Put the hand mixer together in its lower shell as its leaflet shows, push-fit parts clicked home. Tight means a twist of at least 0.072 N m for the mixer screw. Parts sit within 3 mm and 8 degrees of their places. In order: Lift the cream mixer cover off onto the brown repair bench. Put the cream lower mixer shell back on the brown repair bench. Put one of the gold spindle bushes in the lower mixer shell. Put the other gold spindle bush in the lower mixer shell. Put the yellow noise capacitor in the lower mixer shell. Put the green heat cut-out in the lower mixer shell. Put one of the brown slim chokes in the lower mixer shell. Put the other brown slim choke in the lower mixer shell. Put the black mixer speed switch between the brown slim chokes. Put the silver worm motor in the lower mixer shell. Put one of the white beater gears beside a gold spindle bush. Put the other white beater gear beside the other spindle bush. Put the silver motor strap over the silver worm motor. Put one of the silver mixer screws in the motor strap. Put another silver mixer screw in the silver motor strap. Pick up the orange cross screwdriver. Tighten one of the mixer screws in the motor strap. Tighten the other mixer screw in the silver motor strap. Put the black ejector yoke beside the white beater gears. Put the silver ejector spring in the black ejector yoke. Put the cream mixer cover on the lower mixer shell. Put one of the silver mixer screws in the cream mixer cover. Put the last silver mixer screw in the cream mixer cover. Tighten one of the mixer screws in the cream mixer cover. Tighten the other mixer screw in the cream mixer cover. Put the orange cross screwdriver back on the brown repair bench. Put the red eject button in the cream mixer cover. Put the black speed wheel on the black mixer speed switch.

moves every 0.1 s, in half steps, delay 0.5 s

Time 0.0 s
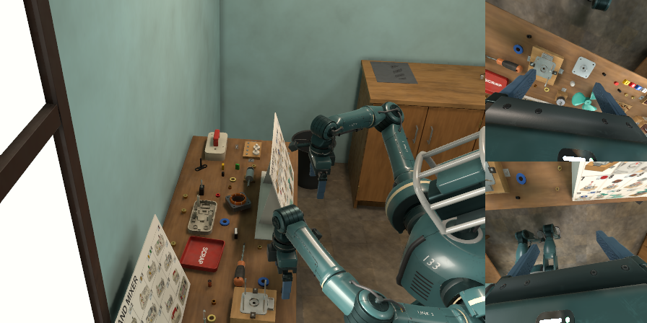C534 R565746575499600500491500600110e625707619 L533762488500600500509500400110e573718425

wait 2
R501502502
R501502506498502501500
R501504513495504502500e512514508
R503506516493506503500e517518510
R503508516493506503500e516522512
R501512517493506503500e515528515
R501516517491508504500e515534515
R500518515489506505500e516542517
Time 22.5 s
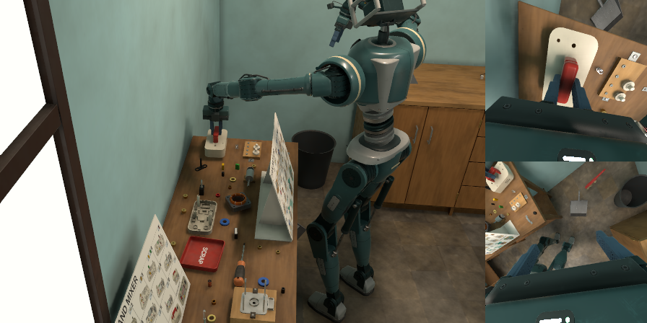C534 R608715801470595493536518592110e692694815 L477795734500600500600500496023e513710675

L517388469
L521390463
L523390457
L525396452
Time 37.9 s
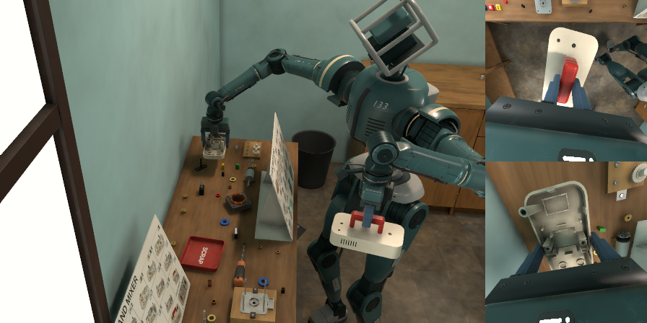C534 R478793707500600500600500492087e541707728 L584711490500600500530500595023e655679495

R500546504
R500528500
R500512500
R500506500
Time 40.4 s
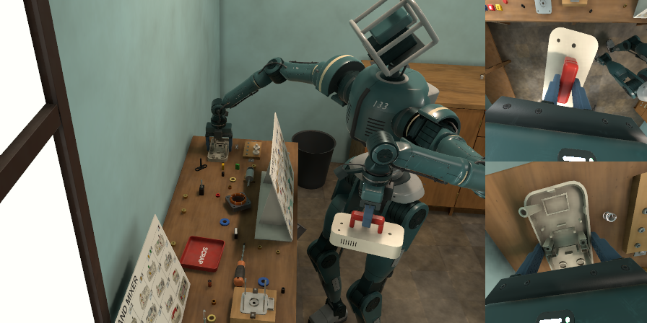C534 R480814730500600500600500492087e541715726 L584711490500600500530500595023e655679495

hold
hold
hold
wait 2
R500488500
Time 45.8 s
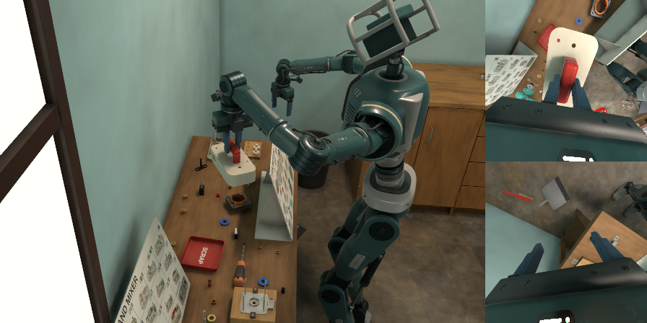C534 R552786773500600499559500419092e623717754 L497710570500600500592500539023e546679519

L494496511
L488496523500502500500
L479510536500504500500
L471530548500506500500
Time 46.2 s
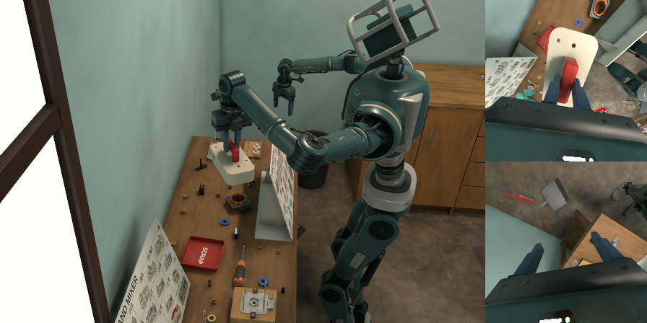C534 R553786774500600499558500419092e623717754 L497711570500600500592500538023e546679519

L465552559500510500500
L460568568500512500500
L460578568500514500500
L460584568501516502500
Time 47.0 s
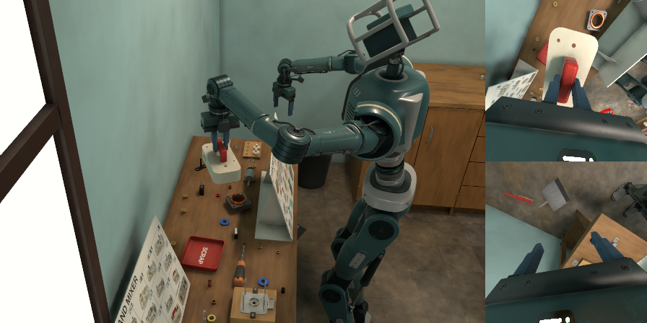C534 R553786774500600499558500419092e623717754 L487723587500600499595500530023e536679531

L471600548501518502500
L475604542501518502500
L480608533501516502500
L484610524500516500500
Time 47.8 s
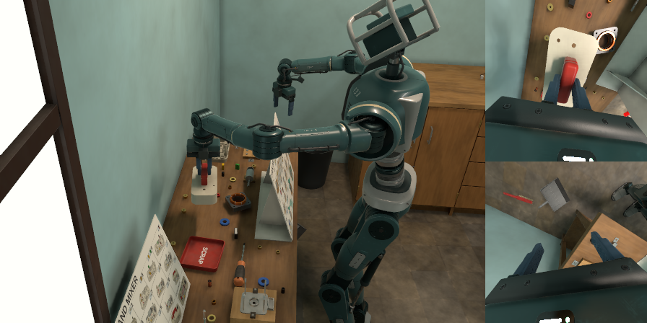C534 R553786774500600499558500419092e623717754 L472766611500600500600500504023e523695557

L500544500500502500500
L500524500
L500512500
hold
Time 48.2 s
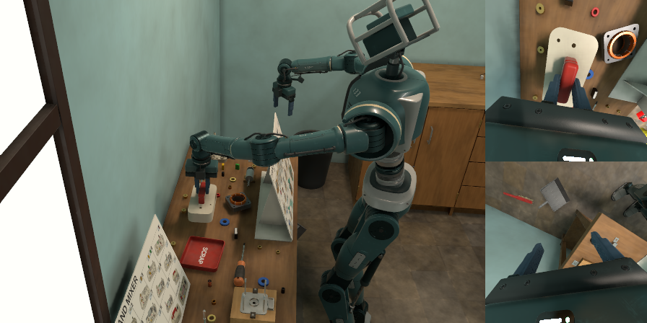C534 R553786774500600499558500419092e623717754 L470789615500600500600500493023e523708567

L500502500
hold
hold
hold
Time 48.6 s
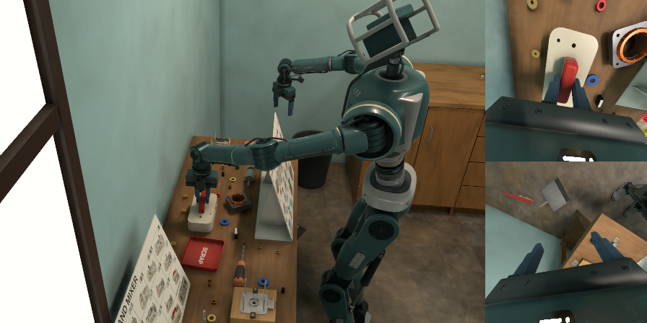C534 R553786774500600499558500419092e623717754 L470798615500600500600500492023e524714571

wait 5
L499498498
hold
hold
hold
L502502499
L502506499
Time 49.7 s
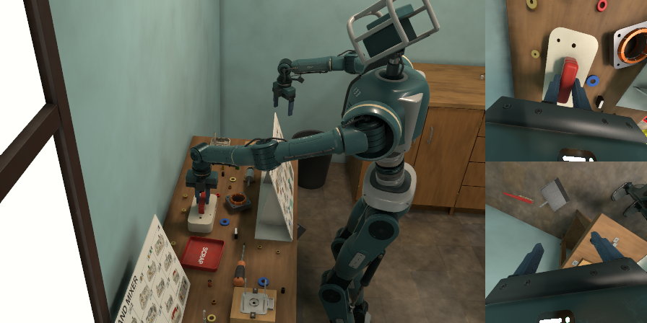C534 R553786774500600499558500419092e623717754 L470799615500600500600500492023e524715571

L500508500
L500506500
L501506502
L500506500
L500506500
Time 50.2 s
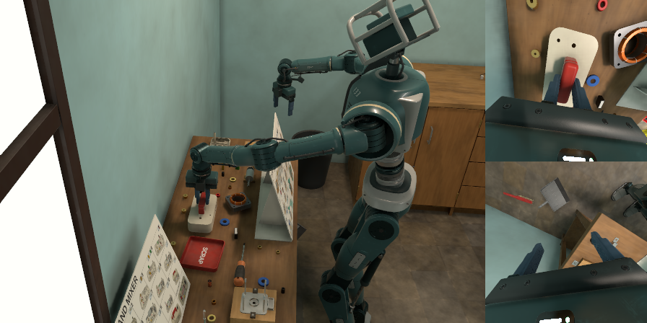C534 R553786774500600499558500419092e623717754 L470799615500600500600500492023e524715571

L500506500
L501506502
L500498500
hold
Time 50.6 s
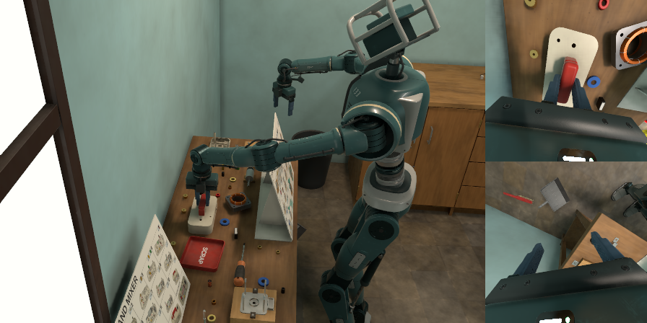C534 R553786774500600499558500419092e623717754 L470801615500600500600500492023e524716572

hold
hold
hold
hold
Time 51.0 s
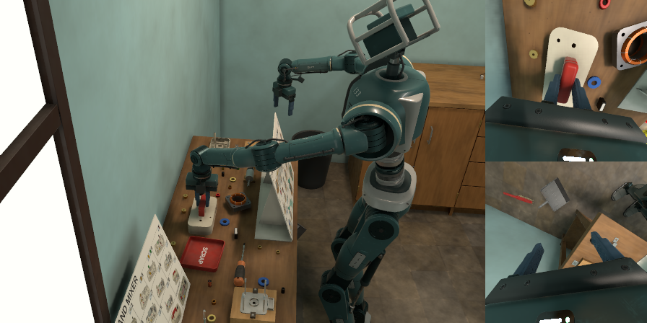C534 R553786774500600499558500419092e623717754 L470801615500600500600500492023e524717573

L500500500500500500510
hold
hold
hold
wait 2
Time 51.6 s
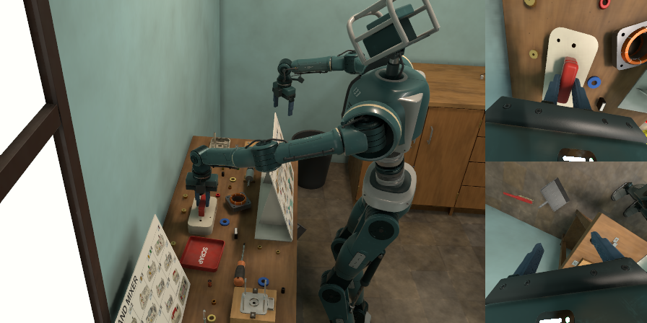C534 R553786774500600499558500419092e623717754 L470801614500600500600500492023e524717572

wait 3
Le496484506
Le495474509
Le496472511
Le497474512
L500500500e496478515
Le496478517
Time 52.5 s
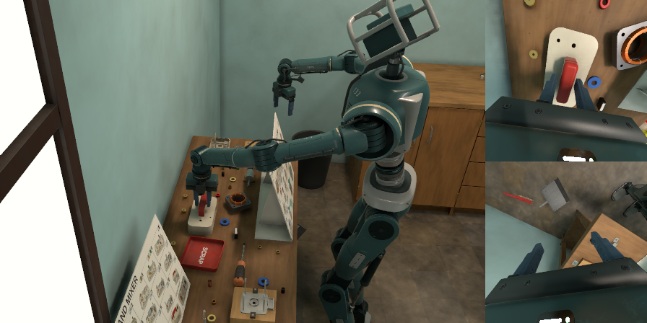C534 R553786774500600499558500419092e623717754 L470802614500600500600500492033e524717572

Le497478519
Le498482516
hold
hold
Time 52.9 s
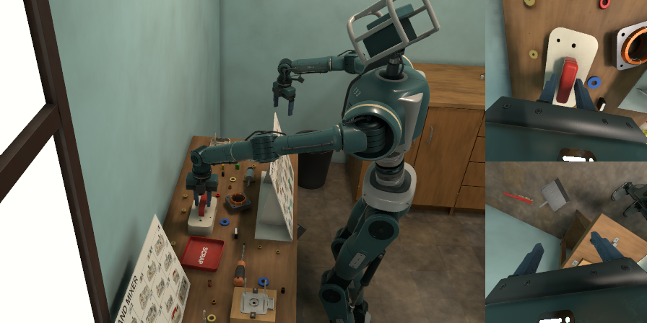C534 R553786774500600499558500419092e623717754 L470801614500600500600500492033e523711575

L501486497
L501468497
L503448497500496500500e496470467
L509434492500488500500e497464449
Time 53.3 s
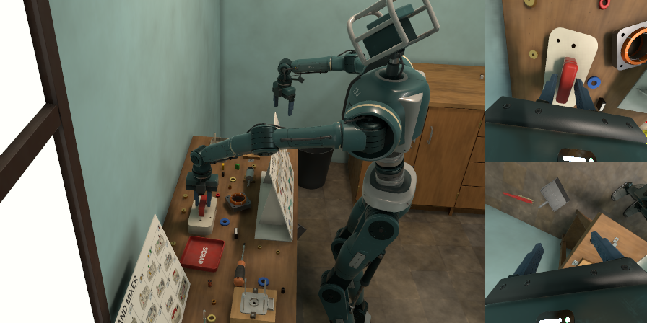C534 R553786774500600499558500419092e623717754 L470801615500600500600500492033e522706579

L523428477497466499500e501456432
L539430463497444499497e504456424
L539436459497432499500
L535444461497428497497
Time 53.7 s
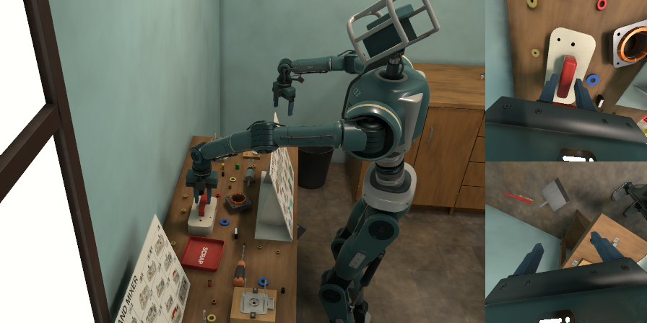C534 R553786774500600499558500419092e623717754 L470797614500600500600500493033e522703577

L533450461496428495500e516468447
L530454463496430495500e517480449
L527456462496428495500
L529460461498428496497
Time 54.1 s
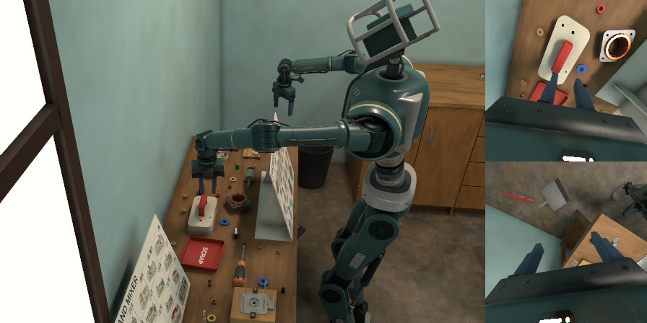C534 R553786774500600499558499419092e623717754 L476781609500600499597500524030e522694563

L531466462498430496500e521490449
L536472462498430495500e523498448
L540482463498428495500e527500447
L546488465500428496500e529498448
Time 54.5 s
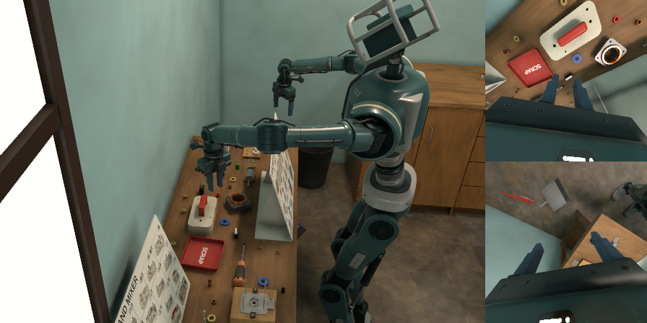C534 R553786774500600499558500419092e623718754 L483770600503600497570500571029e526686550

L551494467500428496500e534506443
L554498470500430496500e538516442
L557502471500430496500
L561502471502428495500
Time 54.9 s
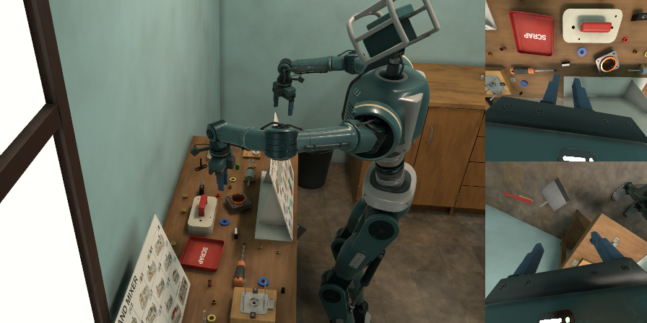C534 R553786774500600499558500419092e623717754 L491763592507600499523500597026e531683539

L570504469502428495500
L574512470502432495500
L565538474503446497500
L550568480501464497500
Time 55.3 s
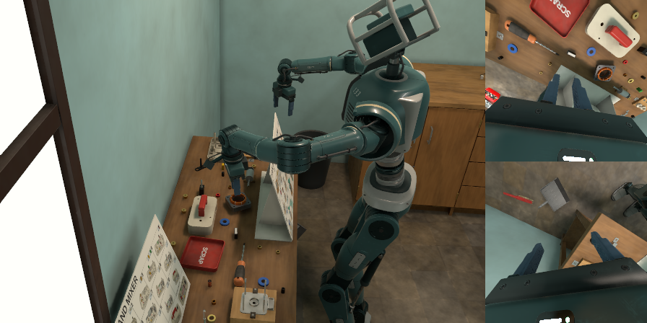C534 R553786774500600499558499419092e623717754 L502762585509600504469499595026e538685526

Re502500499 L526596491499482498500e503532497
L508614499
L501618502
L499610503502500499500e467538530
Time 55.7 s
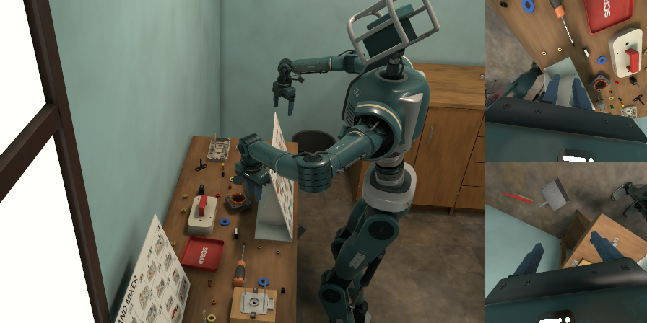C534 R553786774500600499558500419092e623717754 L518764578508599511425499566026e551690513

L500592500e476538524
L500572500e477524523
L498546501
L498528501
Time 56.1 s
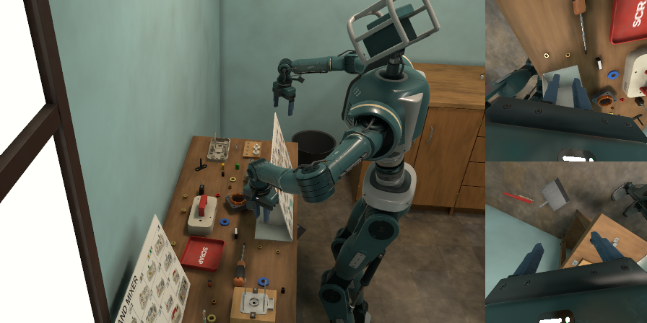C534 R553786774500600499558500419092e624717754 L523786576508599511418500557026e552696511

L498514501
L500506500
L500502500
hold
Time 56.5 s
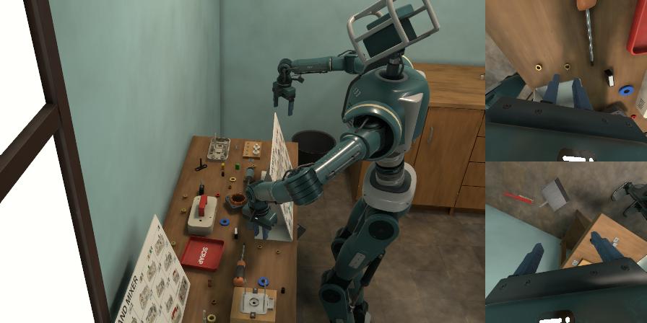C534 R553786774500600499558500419092e623717754 L523805576508599512418500557026e546703517

L500500500
hold
hold
hold
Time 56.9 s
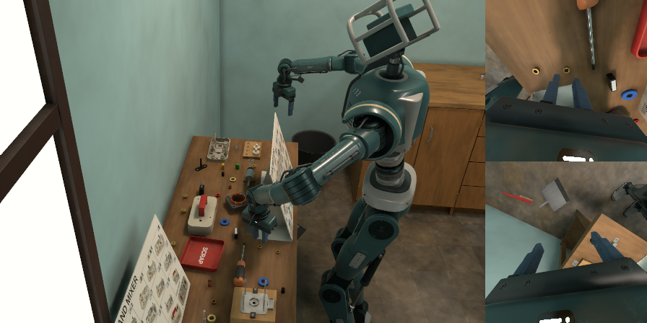C534 R553786774500600499558500419092e623717754 L523808576508599512418500557026e544705519

hold
L500510500
L499518498
L499522498
L499522498498498501500
L502520499
L500514500500500500500
L499510498
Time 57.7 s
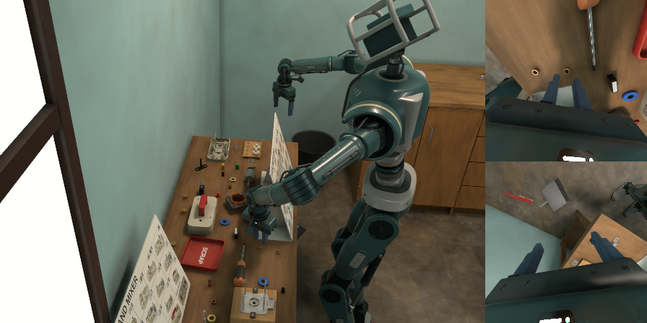C534 R553786774500600499558500419092e623717754 L523810576508599512418500557026e544705519

L500506500500500500474
hold
hold
hold
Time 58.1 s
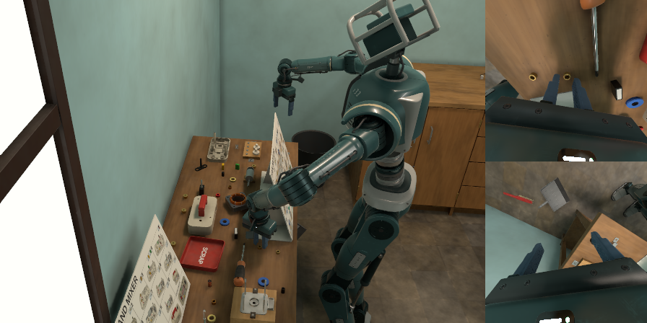C534 R553786774500600499558500419092e623717754 L523814576508599511417500556026e542708521

hold
hold
hold
hold
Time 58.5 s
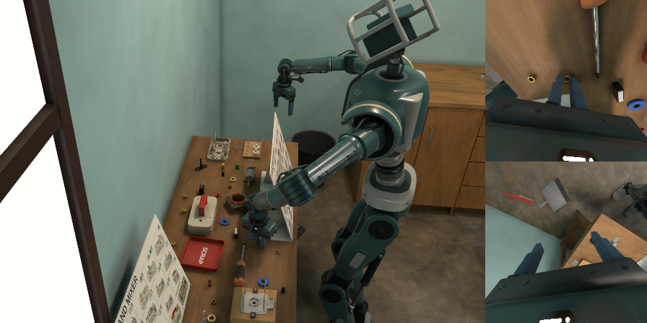C534 R553786774500600499558500419092e623717754 L523815576508599511417500556013e542708522

L500486500
L499468498
L500448500
L500432500
L500412500
L500396500
L499388498498500501500
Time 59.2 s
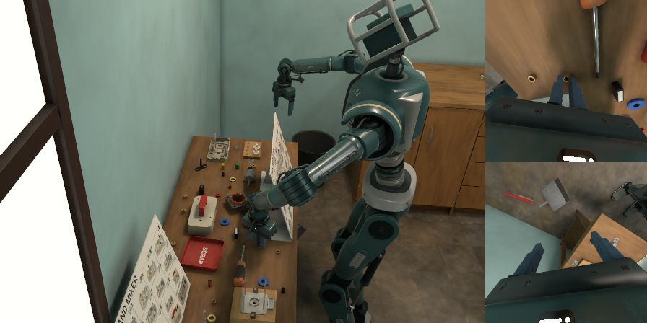C534 R553786774500600499558500419092e623717754 L523814576508599511417500556013e542708521

L496384502496500502500e525470478
L485384506495500502500
L473388514495502502500
L452404525495500502500
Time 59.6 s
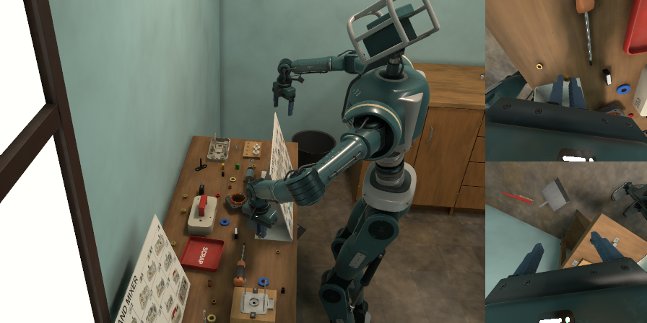C534 R553786774500600499558500419092e623717754 L523799576507599512417500556013e548702515

L432422539493500503500e445468548
L413450551493500503500
L402480556493500505500
L404516555495500504500
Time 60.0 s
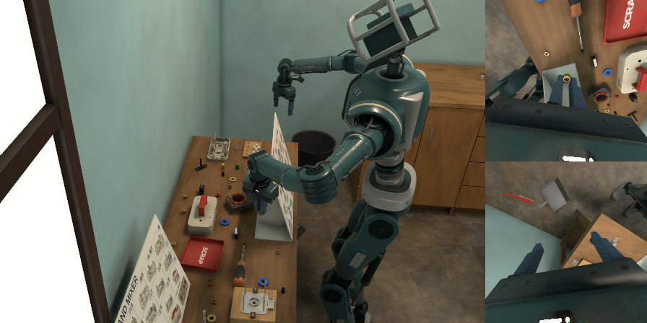C534 R553786774500600499558500419092e623717754 L521773577505599510417499556013e554696510

L412546549495500504500
L439580536495500504500
L469606518e475532542
L489606505
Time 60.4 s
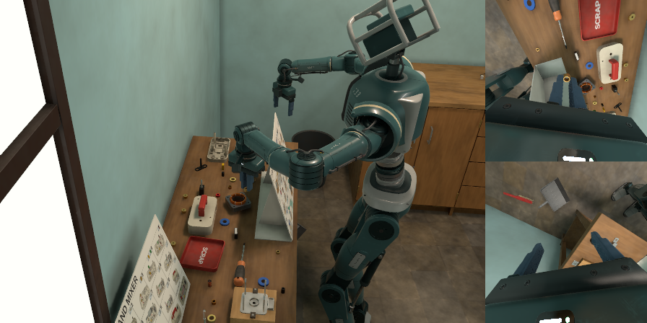C534 R553786774500600499558500419092e624718754 L507756584503600505417500556013e544690519

L497592499
L500570500501500502500
L500544500
L502520499
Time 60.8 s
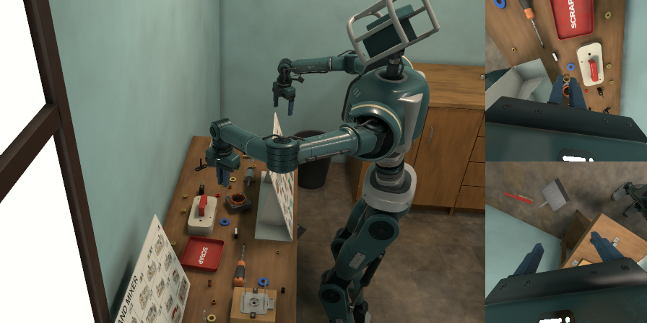C534 R553786774500600499558500419092e624718754 L489765595502600500417501556013e531692536

hold
hold
L499500498
hold
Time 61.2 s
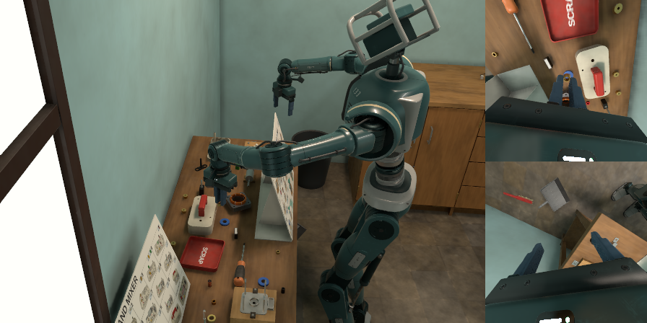C534 R553786774500600499558500419092e623718754 L487784596500600500417500556013e528699541

B502497494
B504491484
B507483473
B510477464
B512473456
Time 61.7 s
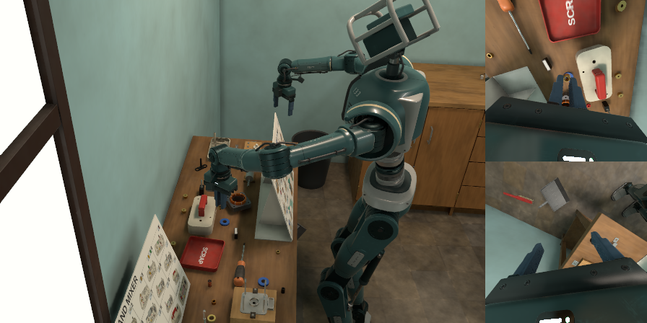C534 R553786774500600499558500419092e623718754 L487787595500600500417500556013e528700541

B513470450
L500500500 B514467446
B515465444
B514466445
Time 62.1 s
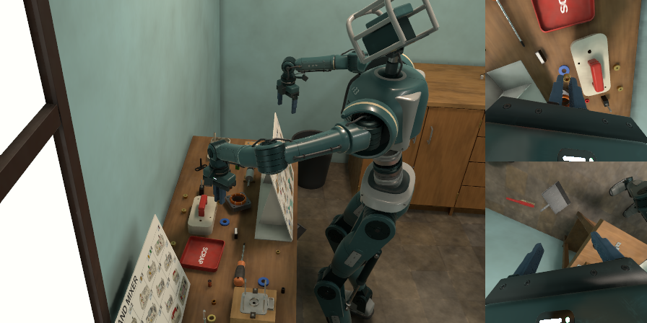C534 R559786781500600500555500416092e629718758 L486787606500600501420500560013e525700550

B513468448
B512472453
B510476460
B508482469
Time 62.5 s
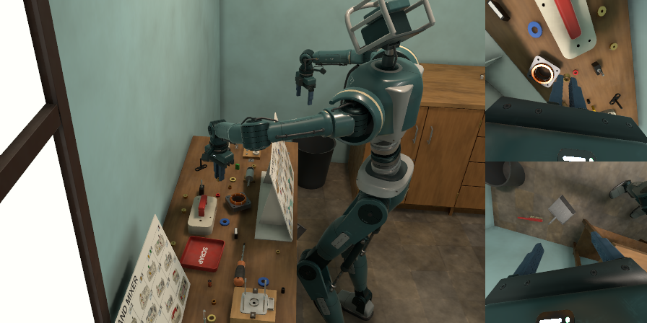C534 R584786805500600500541500409092e649718771 L485787642500600500430500571013e514700582

B506488479
B503494490
hold
hold
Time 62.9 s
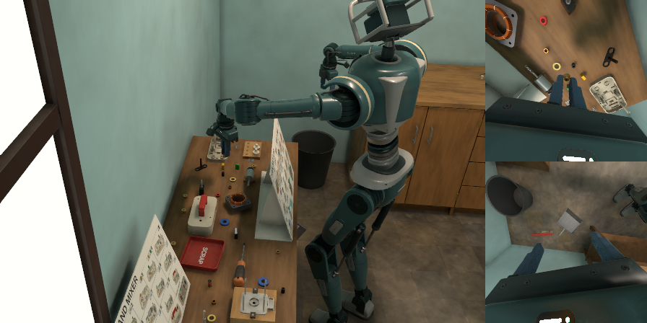C534 R614786826500600499526500403092e673718782 L490787682500600500443500582013e509700617

hold
hold
L500486500
L500472500500502500500
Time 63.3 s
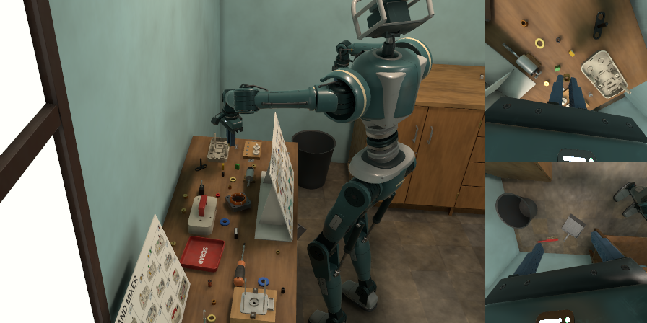C534 R627787833499600499519499402092e684718785 L494787698500600500448500586013e509700632

L496472506500514500500
L493482514499530498500
L491494519501546497500
L489504520501558497500
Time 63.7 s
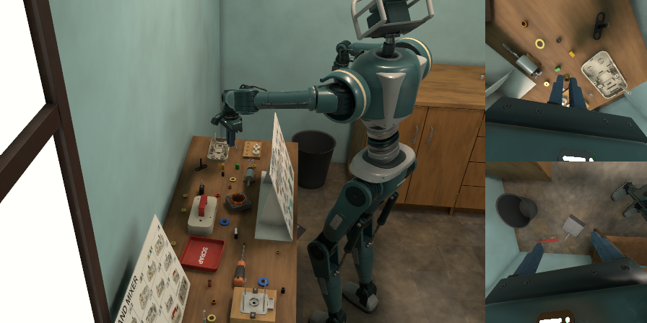C534 R627786833500600499519500402092e683718785 L494787697500600500448500586013e509700631

L490508517501564497500
L492508517501566497500
L492510517502568499500
L491510515502568499500
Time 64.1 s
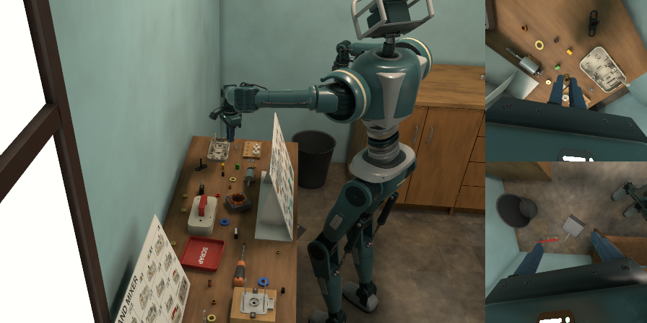C534 R627786833500600500519500402092e683718785 L493782699501600500459500591013e508698631

L493510514499566498500
L493508514499566498500
L493508514499568498500
L491510510497568499500e505500531
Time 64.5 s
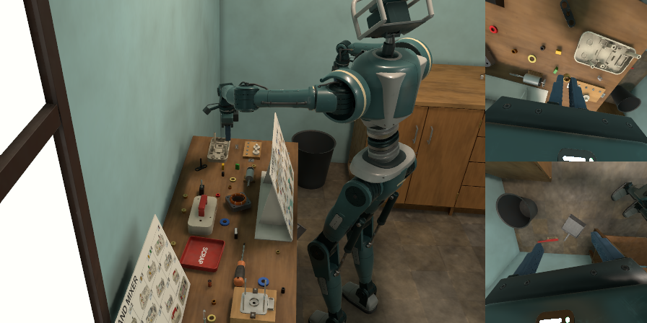C534 R627786833500600500519500402092e683718785 L491783703503600500505500600013e509701636

L492510512497568499500e506504528
L492508512497566499500e506510524
L491510510497566499500e506510524
L491510510498568501500e505506526
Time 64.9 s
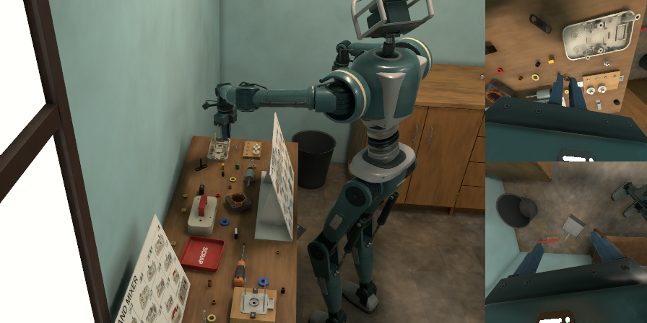C534 R627786833500600500519500402092e683718785 L489785706504600498554500584013e509703641

L491512510498568501500
L491512510498566501500
L493514510497566499500
L493514510498568501500
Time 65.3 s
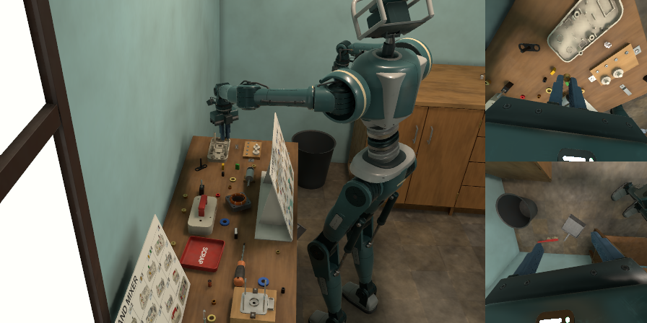C534 R627787833500600499519500402092e683718785 L487787709503600493589500547013e511705647

L493514510498568501500
L493518510496568502500
L493520510497566503500
L494522507499566503500
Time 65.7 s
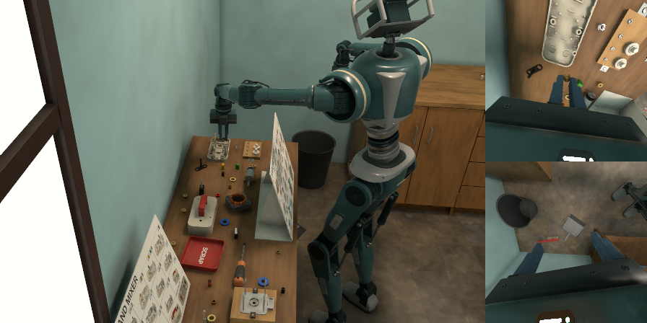C534 R627786833500600500519500402092e683717785 L485790711499600491600500497013e512706652

L498524505499564503500
L497530503499558503500
L499542503500538500500
L498550501500516500500
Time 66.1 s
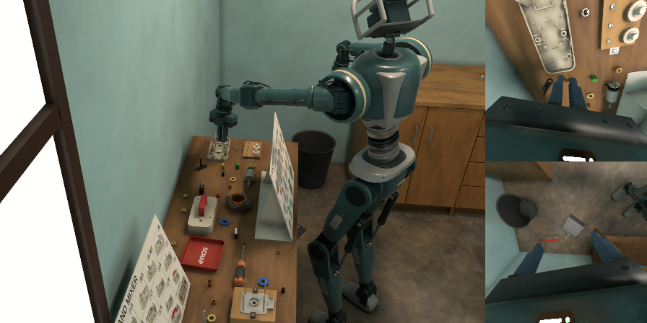C534 R627786833500600500519500402092e683717785 L484793713494599490585500447013e513709655

L500540500
L500524500
L500512500
L500506500
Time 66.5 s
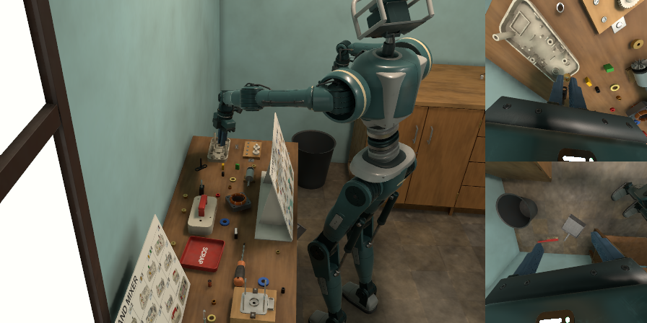C534 R627786833500600500519500402092e683717785 L483799714488599493550500414013e514711656

hold
L500502500
hold
hold
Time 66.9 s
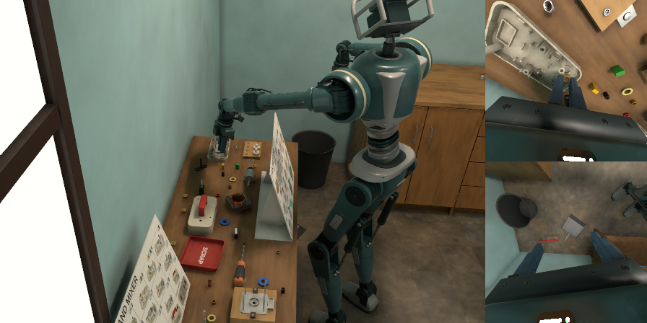C534 R627786833500600500519500402092e683717785 L483807714488599494544500410013e516717658

hold
hold
hold
L500502500
L501504502
